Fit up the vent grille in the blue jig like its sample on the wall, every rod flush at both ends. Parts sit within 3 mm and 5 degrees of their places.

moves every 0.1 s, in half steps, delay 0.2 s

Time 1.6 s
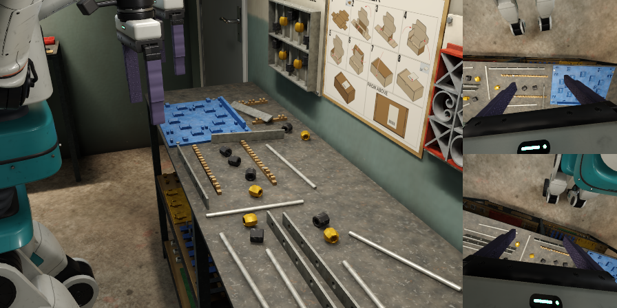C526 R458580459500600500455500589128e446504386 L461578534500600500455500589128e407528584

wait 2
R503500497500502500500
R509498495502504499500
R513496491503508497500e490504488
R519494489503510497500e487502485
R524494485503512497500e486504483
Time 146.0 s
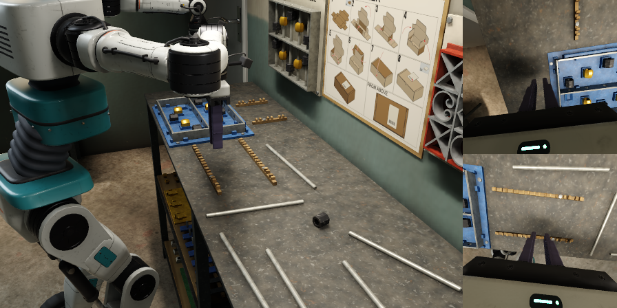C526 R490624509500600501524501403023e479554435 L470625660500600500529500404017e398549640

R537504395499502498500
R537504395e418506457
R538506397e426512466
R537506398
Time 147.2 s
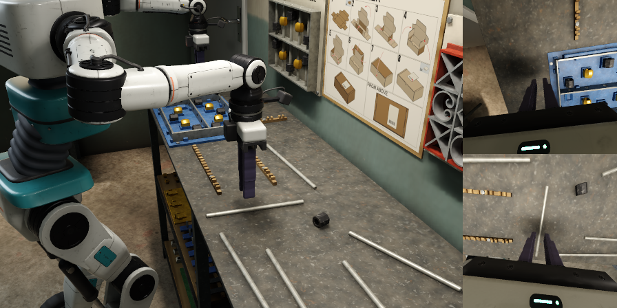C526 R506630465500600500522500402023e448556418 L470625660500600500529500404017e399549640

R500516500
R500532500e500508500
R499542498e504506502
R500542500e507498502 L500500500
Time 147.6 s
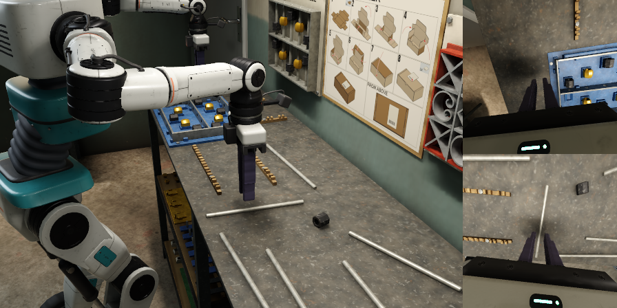C526 R506634465500600500522500402023e449556418 L470625660500600500529500404017e399549640

R498536501e507498502
R500526500e503498500
R500514500e500504500
R500504500e500502500
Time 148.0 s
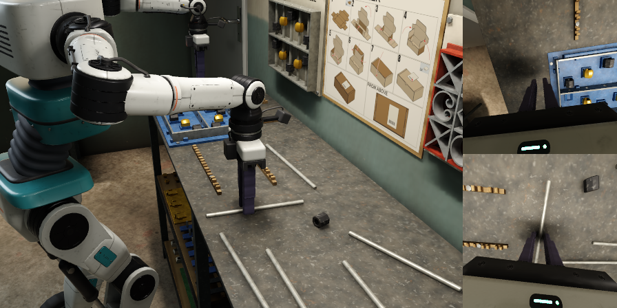C526 R506642465500600500522500402023e450556418 L470625660499600500529500404017e399549640

hold
R500502500500500500478
hold
hold
hold
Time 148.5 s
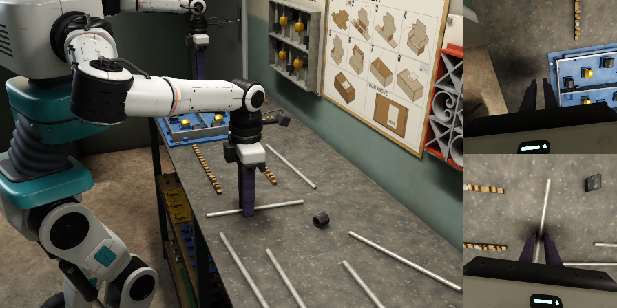C526 R506642465500600500522500402022e450556418 L470625660500600500529500404017e399549640

hold
hold
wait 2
R500476500
R500450503
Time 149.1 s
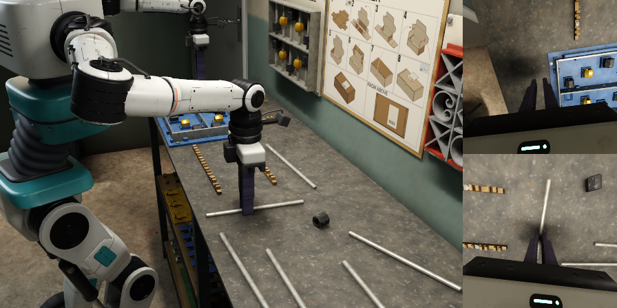C526 R506642465500600500522500402009e450556418 L470625660500600500529500404017e399549640

R493428519
R485424541500498500500e507504502
R476448570e529506509
R468478593e552500518
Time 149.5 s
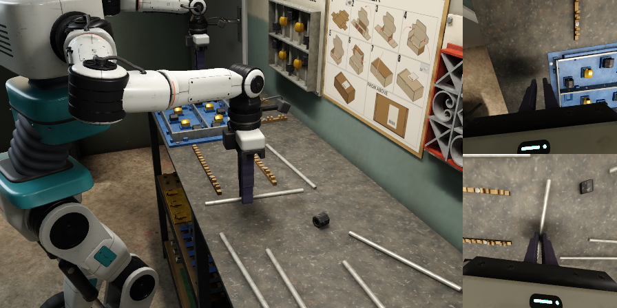C526 R505630468500600500522500402009e450556418 L470625660499600500529500404017e399549640

R463492602
R462494606501498502500
R462494606
R460496605
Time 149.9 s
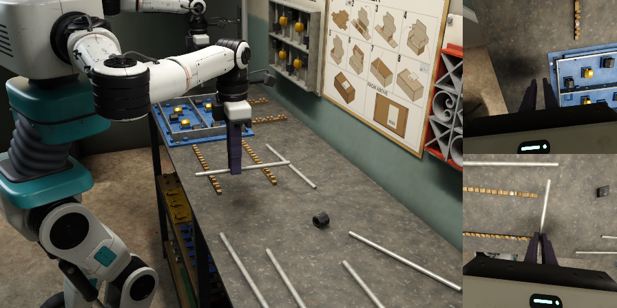C526 R498625488500600499523499403009e464555424 L470625660499600500529500404017e399549640

R458496602500498500500
R452496598
R448496597
R443496596503498500500e572488597
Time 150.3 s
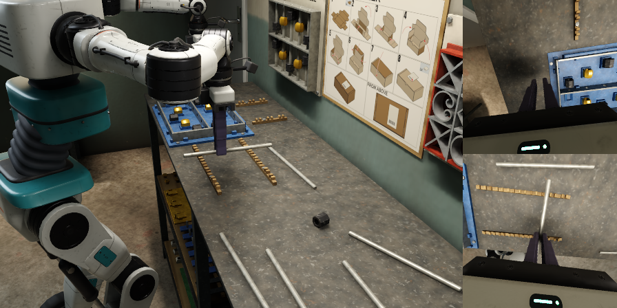C526 R489624511500600499525499403009e484553439 L470625660499600500529500404017e399549640

R436498591e565482607
R433500588
R429500584
R424500580501498502500
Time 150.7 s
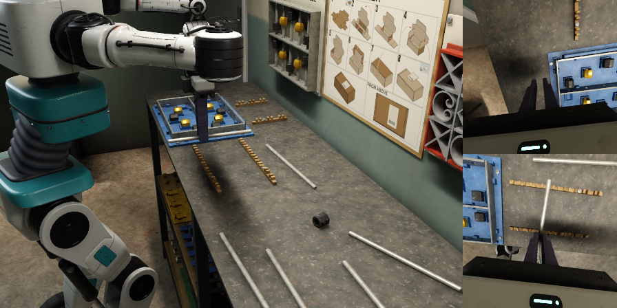C526 R475624531500600499526499403009e499550464 L470625660499600500529500404017e399549640

R420500579
R419502577e509492637
R416504571
R414502568
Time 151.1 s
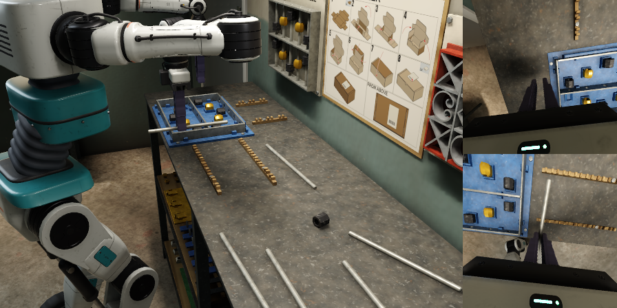C526 R459624549500600499527499404009e504550494 L470625660499600500529500404017e399549640

R411502568501498502500
R411504568
R412504567
R411504565503498500500
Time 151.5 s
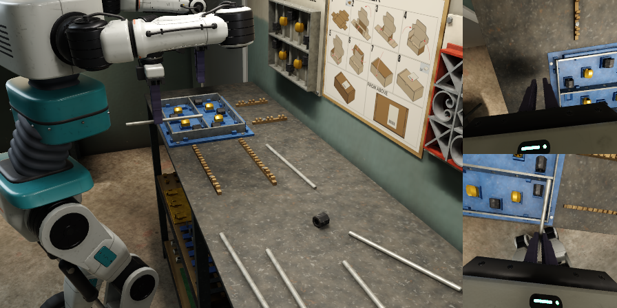C526 R440625564500600499527499404009e498550523 L470625660499600500529500404017e399549640

R411504565
R413506564
R423524558
R440542546501498502500
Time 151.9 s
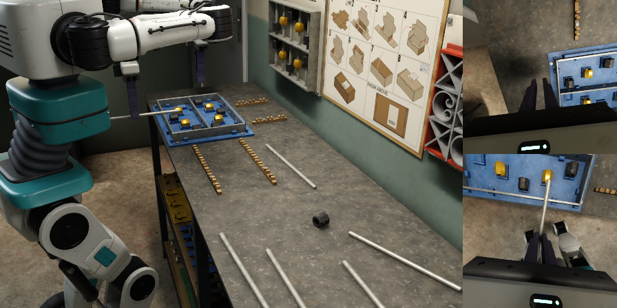C526 R420626578500600499528499404009e484552545 L470625660499600500529500404017e399549640

R468550524
R492546509
R500528500
R502510499
